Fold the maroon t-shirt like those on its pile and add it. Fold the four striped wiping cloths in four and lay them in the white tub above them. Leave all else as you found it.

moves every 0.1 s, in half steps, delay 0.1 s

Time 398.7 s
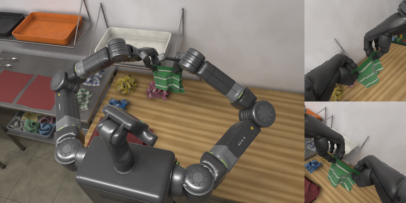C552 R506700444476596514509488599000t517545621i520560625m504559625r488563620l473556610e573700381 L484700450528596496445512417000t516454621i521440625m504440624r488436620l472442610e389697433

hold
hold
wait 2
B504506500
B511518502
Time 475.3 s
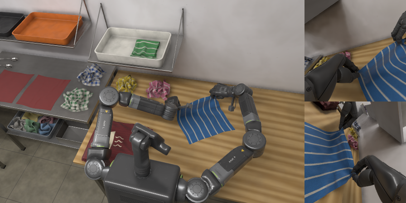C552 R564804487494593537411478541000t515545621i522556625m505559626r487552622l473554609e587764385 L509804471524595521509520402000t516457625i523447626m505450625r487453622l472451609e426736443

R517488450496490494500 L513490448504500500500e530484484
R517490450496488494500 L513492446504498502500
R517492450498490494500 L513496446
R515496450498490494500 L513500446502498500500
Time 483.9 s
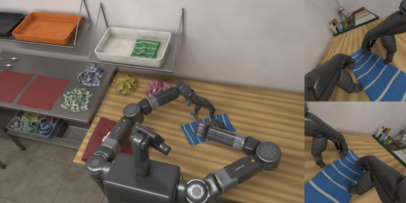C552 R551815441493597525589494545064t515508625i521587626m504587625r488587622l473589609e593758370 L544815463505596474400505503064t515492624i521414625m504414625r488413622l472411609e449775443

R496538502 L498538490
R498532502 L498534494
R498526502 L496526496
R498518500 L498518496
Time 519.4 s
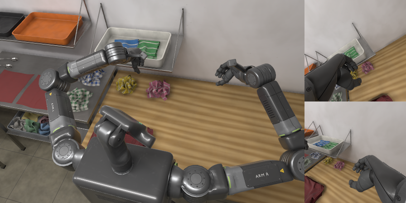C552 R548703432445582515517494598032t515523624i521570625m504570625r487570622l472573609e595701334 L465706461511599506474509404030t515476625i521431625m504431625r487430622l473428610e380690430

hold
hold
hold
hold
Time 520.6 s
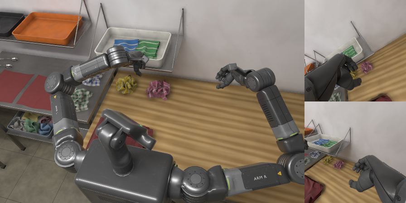C552 R550710431444582515518494598032t515523624i521570625m504570625r487570622l472573609e595713335 L467713460511599506474509404030t515476625i521431625m504431625r487430622l473428610e383702432

R498558500e502566504 L496560498e508574510
R496554498e502562506 L498554498e508568510
R496550498e502562508 L498550500e510566510
R496546498e502558508 L498546500e508560510
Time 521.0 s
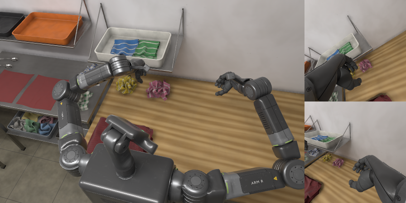C552 R550722431444582515518493598032t515523624i521570625m504570625r487570622l472573609e595726336 L467724460511599506474509404030t515476625i521431625m504431625r487430622l473428610e384716434

R498544500e502554508 L496546498e508556510
R498544500e502554508 L498546498e508556510
R498538500498500500500e502548508 L498540500498500500500e508552512
R496540500e504548508 L498540500e508552512
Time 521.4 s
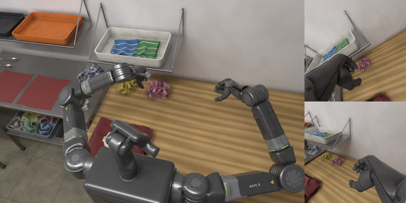C552 R550731431444582515518493598032t515523624i521570625m504570625r487570622l472573609e596736337 L467734460511599506474509404030t515476625i521431625m504431625r487430622l473428610e386728436

R496546498e504554508 L496546500e508558514
R498550498e504562508 L496550498e508562514
R498542500e504556508 L498542500e510556514
R498540500e504552508 L498540498e510552514
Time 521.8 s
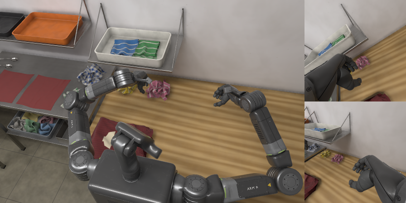C552 R550740432444582515518494598032t515523624i521570625m504570625r487570622l472573609e596747339 L467743460511599505474508404030t515476625i521431625m504431625r487430622l473428610e387739439

R496540498e504550508 L498542498e510554514
R496540498e504550506 L498540498e510552514
R498538498e504548506 L498538500e510548514
R498534498e504546508 L498534498e510546516
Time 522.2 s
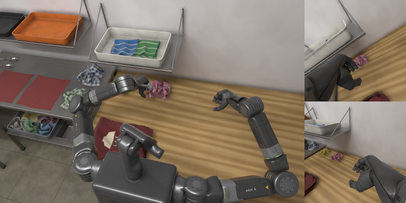C552 R550749432444582515518494598032t515523624i521570625m504570625r487570622l472573609e597757340 L467752460511599505474508404030t515476625i521431625m504431625r487430622l473428610e389749442

R498538498e506548508 L496538498e510550518
R496544498e506556510 L496546498e514558520
R498544500e506560514 L498546498e516560522
R496542498e506560514 L498542498e516558522
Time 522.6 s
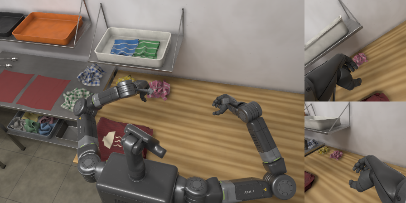C552 R550757432444582515518494598032t515523624i521570625m504570625r487570622l472573609e598767342 L467760460511599505474508404030t515476625i521431625m504431625r487430622l473428610e391760446

R496536496e506558516 L496536498e510546520
R496530496e506556520 L496530496e504534520
R496518496502500500500e504548522 L496520496502500500500e502520516
R496510496e502532516 L496510496e500510510
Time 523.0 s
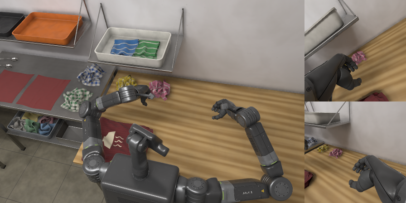C552 R550765431444582515518494598032t515523624i521570625m504570625r487570622l472573609e599778346 L467767460511599506474508404030t515476625i521431625m504431625r487430622l473428610e393768449

R496498496e500512510 L496500496
Re500502504
hold
hold
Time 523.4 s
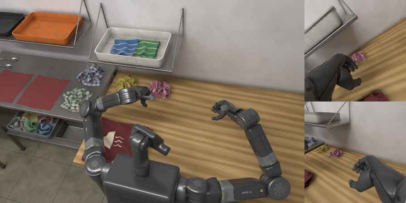C552 R550765431444582516518493598032t515523624i521570625m504570625r487570622l472573609e599780346 L466768459511599507474509404030t515476625i521431625m504431625r487430622l473428610e393767450

hold
L502520502500504500500e484504496
L504544504502510502500m500499500e468506492
L508570512502516504500e452514489
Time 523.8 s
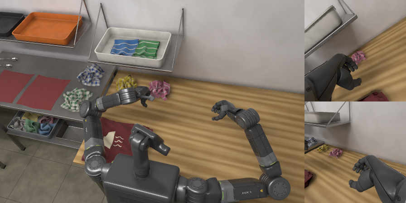C552 R550765431444582516518494598032t515523624i521570625m504570625r487570622l472573609e599779346 L467770460511599506472509404030t515476625i521431625m504431625r487430622l473428610e390768449

L510580518502520504500e458526489
L508558514500514502500e476524494
hold
L500502500
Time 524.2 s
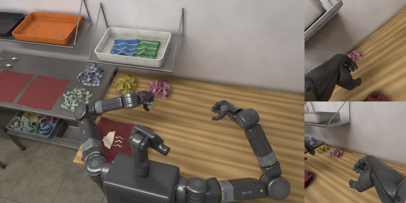C552 R550765431444582515518494598032t515523624i521570625m504570625r487570622l472573609e599780347 L469783463509599506462509408030t515475625i521431625m504430625r487430622l473428610e384771448

hold
hold
hold
hold
L498500502
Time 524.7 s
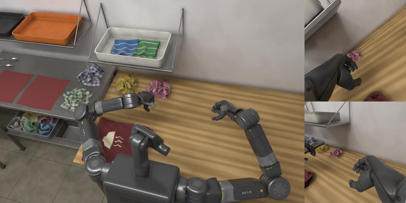C552 R550765431444582515518494598032t515523624i521570625m504570625r487570622l472573609e599780347 L469783463509599506463509408030t515475625i521431625m504430625r487430622l473428610e384771448

hold
hold
R498498498
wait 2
L506528512502510502500t500501500i500499500
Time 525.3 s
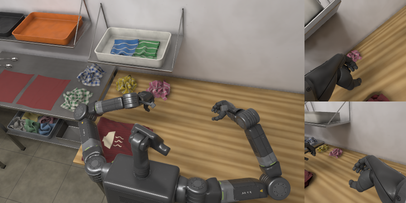C552 R550765431444582515518494598032t515523624i521570625m504570625r487570622l472573609e599780346 L469783463509599506463509408030t515475625i521431625m504430625r487430622l473428610e384772448

L514558526502518504500l500499500
L517570538502524504500
L519560544502528502500m500499500r500499500
L523552554502530502500
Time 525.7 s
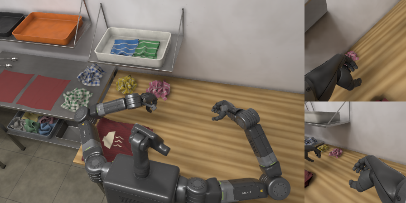C552 R550765431444582515518494598032t515523624i521570625m504570625r487570622l472573609e599780346 L473795470507600506449509414031t515476625i521430625m504430625r487430622l473427610e383779447

L525548562502530502500t500501500
L529542570502530502500
L529536574502530500500i500499500
L529532574502532500500e528510506
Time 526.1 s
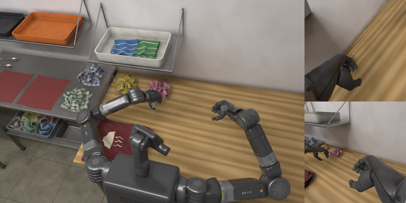C552 R550765431444582515518494598032t515523624i521570625m504570625r487570622l472573609e599780346 L478804484506600505432508427033t515477625i521430625m504429625r487429622l473427610e386784447

L529524574504530500500e534504508
L529514572504528502500e546498511
L529508570504524502500e554496513
L529504570502520502500
